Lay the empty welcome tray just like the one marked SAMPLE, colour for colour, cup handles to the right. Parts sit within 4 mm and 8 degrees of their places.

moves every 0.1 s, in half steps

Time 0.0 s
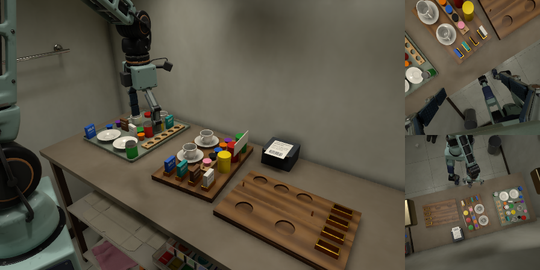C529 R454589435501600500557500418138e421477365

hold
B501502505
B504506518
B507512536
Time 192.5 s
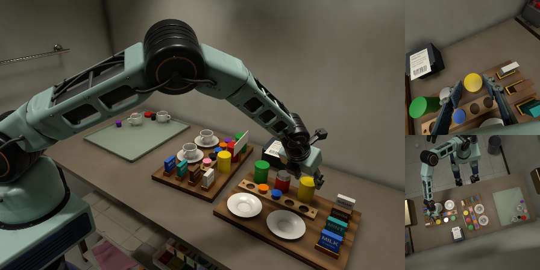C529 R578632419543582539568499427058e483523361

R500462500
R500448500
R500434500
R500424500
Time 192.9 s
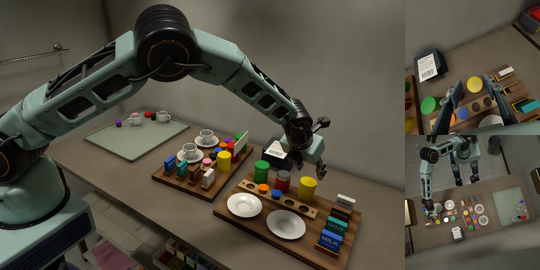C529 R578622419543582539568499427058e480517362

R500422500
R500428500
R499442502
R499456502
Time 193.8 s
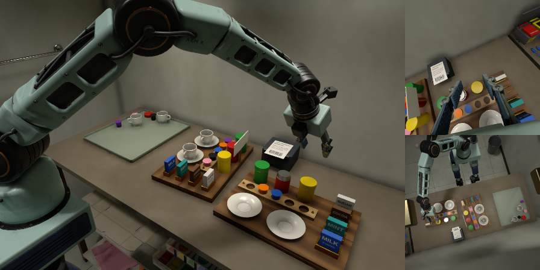C529 R578603419543582539568499427058e474508362

B500502500
B500506500
B500510500
B500514500
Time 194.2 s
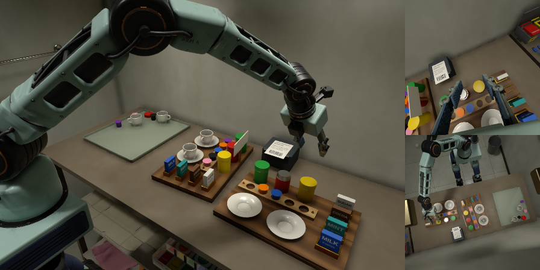C529 R576603421542582539568499427058e472508363

B500518500
B500522500
B500525500
B500528500
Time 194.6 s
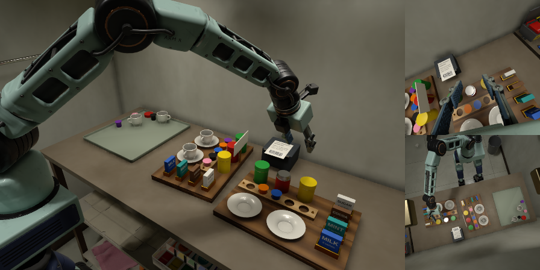C529 R568603427542582539568499427058e465508369

B500530500
B500532500
B500534500
B500537500
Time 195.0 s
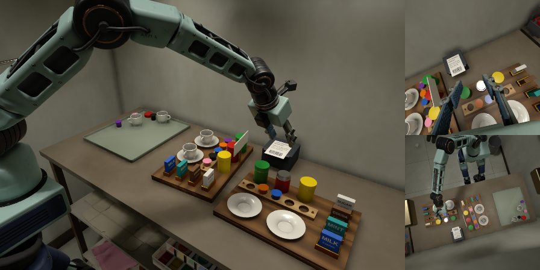C529 R556603435542582539568499427058e454508377

B500537500
B500538500
B500538500
B500538500
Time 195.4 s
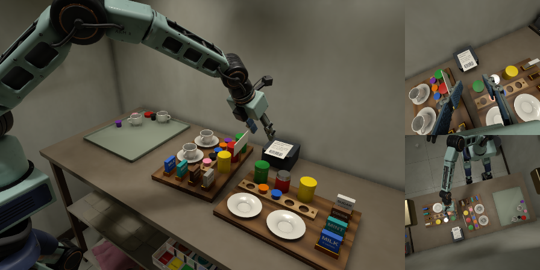C529 R543603445543582539568499427058e440508387

B500537500
B500535500
B500534500
B500532500
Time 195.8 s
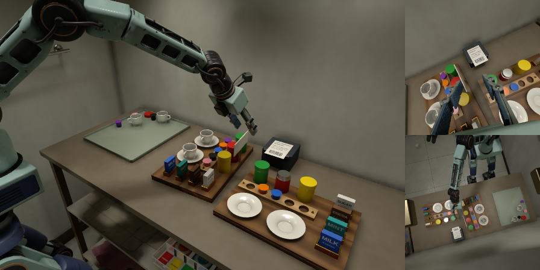C529 R530603454543582539568499427058e428508396

B500530500
B500527500
B500524500
B500521501
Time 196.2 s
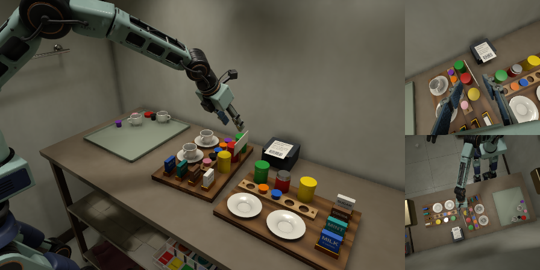C529 R521603461543582539568499427058e418508403

B500517501
B500513500
B500509499
B500505500
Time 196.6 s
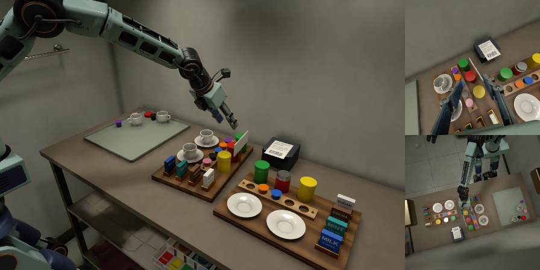C529 R517603464543582538568499427058e413508407

hold
hold
hold
hold
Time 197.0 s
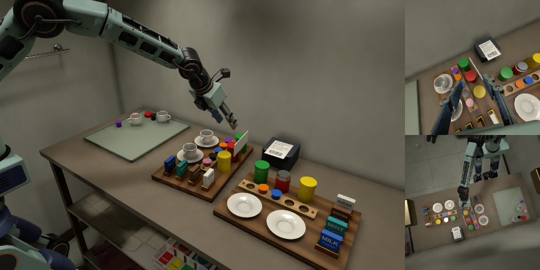C529 R517603464542582539568499427058e413508407

R494494508500500500509
R488490518500502500500
R475488537500504500500
R464490553501506498500
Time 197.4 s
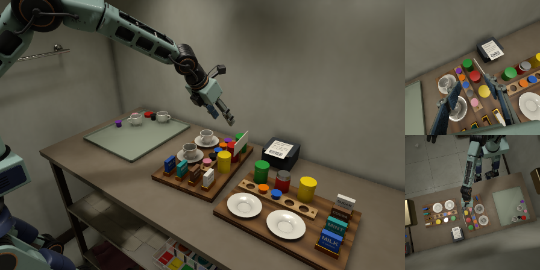C529 R513601470543582538567499425067e411506410

R453494570501508498500
R444496581501510498500
R440498588501510498500
R440498588501510498500
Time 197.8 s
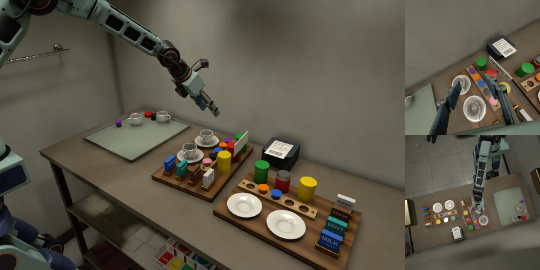C529 R502600486547581536562500421067e403499423

R443498582500510500500
R441500584500510500500
R443500585500510497500
R442502587500510497500
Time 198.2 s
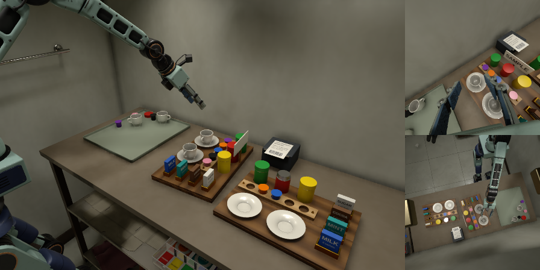C529 R488600507551580533555499417067e392496440

R443500585501510498500
R441500584501512498500
R442500587501512498500
R439500590501510498500
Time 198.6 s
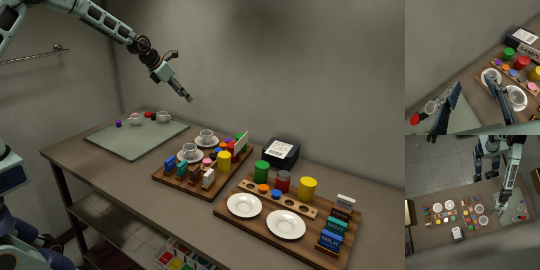C529 R476600526554579529548500412067e379498458

R442502587501510498500
R443502585500510497500
R443502585500510497500
R442502587501510498500
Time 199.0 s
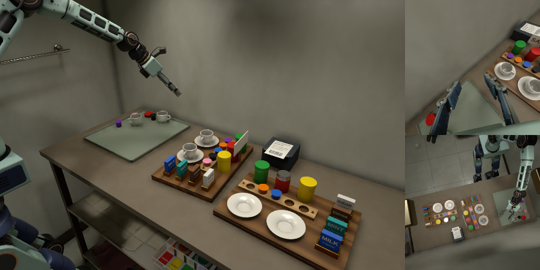C529 R463600544558578525541499409067e366505472

R443506585501510498500
R443514585500510497500
R445528582500508497500
R449542575501508498500
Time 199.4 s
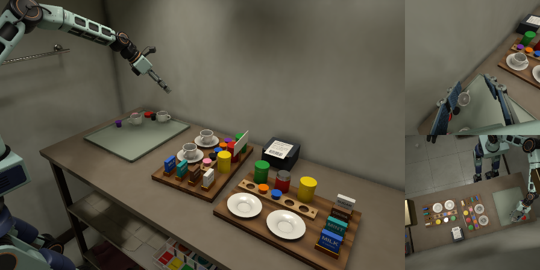C529 R452603561560577522535499406067e356517484

R455558567501508498500
R462574559501506498500
R473588545501504498500
R482592532501502498500
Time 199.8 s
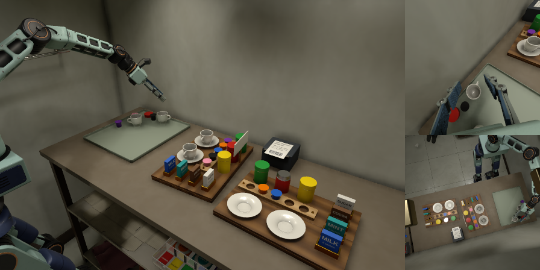C529 R443621574562576519530499405067e353535492

R489586517
R492576509503500500500
R499554504
R499534502500500500500
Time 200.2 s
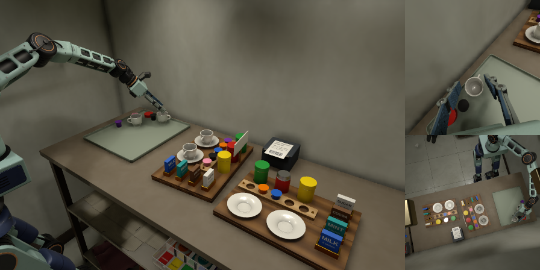C529 R442636576562576519530500405067e353547496

R500514500
R500504500
hold
hold
hold
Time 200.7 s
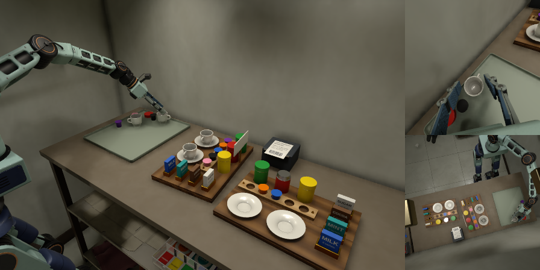C529 R442637576562576519530499405067e353548496

R499512502500498500500
R497524503500496500500
R499534502
R500536500
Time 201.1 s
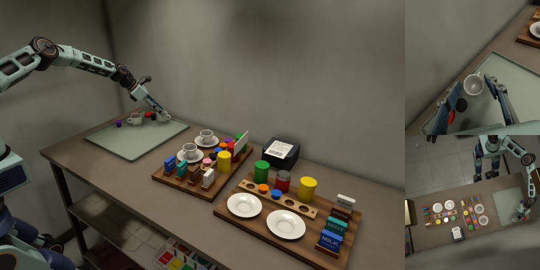C529 R442641576562576520531499405067e353551496

R500528500
R500518500
R500508500
R500504500
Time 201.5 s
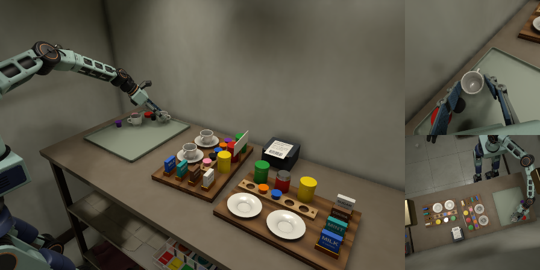C529 R442646576562576520531499405067e354554497

hold
R500500500500500500484
hold
hold
